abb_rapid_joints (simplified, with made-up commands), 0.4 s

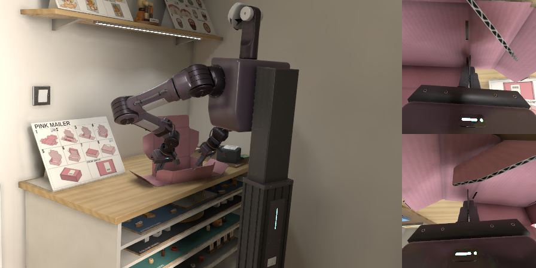R joints 59 52 -96 107 -27 -37 97, 498 -133 48, 51 20 -84, -38 93 -1, 3. L joints 55 44 -93 107 -37 -55 123, 487 122 45, 55 -2 -84, 3 100 0, 3. Torso joints 770. Base. Camera -1112 1118 569, 78 -60 -18, -60 -79 7
T_ROB_R: MoveAbsJ [58.7,51.9,-95.8,106.7,-27.1,-37.3,96.8], v10, fine, tool0;
T_ROB_R: g_MoveTo 2.6;
T_ROB_L: MoveAbsJ [55.5,44.3,-92.6,106.8,-36.7,-55.1,122.7], v10, fine, tool0;
T_ROB_L: g_MoveTo 2.6;
Set_torso [769.7];
Set_base [0.0,0.0,0.0];

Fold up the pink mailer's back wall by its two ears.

T_ROB_R: MoveAbsJ [58.6,52.3,-96.0,107.1,-25.7,-37.3,96.0], v10, fine, tool0;
T_ROB_R: g_MoveTo 23.7;
T_ROB_L: MoveAbsJ [54.0,42.2,-90.4,105.8,-40.8,-57.9,127.8], v30, fine, tool0;
T_ROB_L: g_MoveTo 4.0;
